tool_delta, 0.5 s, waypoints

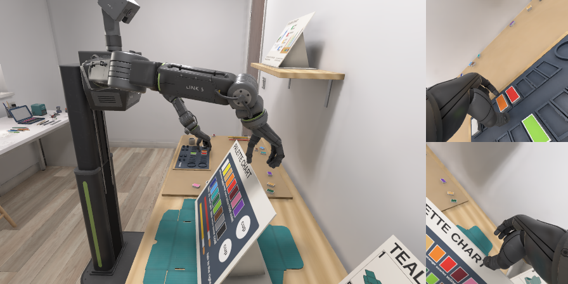R 135 273 583, -16 99 1, 97 15 20, 47, tips 13 9 104, 18 69 105, 3 69 105, -11 69 102, -23 71 91. L -35 529 1248, 1 100 0, -100 1 0, 26, tips 13 -12 104, 13 -66 105, 6 -37 57, -9 -34 50, -19 -34 44. Base. Camera 563, 1 36 93, 100 -3 0

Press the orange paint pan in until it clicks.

R500500500501499500499t500500500i500500500m500500500r500501500l500500500 L504528500476499500501t500501500i500499500m499500505r500501505l501501505 B500501500
